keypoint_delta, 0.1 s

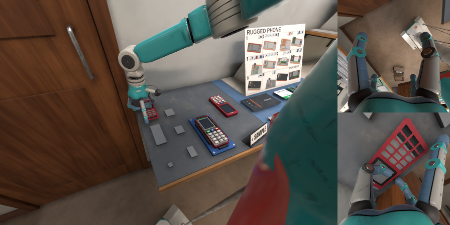R -116 356 402, 1 100 -3, -94 0 -35, 14, tips 0 -14 111, 93 0 111, 0 13 110, -92 0 112. L -407 -36 42, 0 100 0, 71 0 71, 126, tips 0 73 123, 73 0 123, 0 -73 123, -73 0 123. Base. Head -45 43. Camera 1163, 0 68 73, 100 0 0

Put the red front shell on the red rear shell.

R500500499493500499505500503t500504501i503500497m500496501r496500496 L500500500 B500500500
